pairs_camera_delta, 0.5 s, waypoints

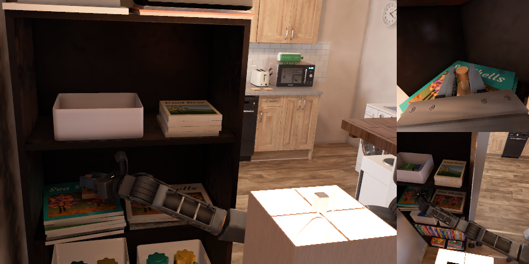R -337 145 1229, -84 -9 54, 54 -24 81, 28. Camera 659, 5 -95 -30

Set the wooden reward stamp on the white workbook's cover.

position x=+178 y=+3 z=+51 rotation rx=-0.4 ry=+6.4 rz=+2.2 grip=-28
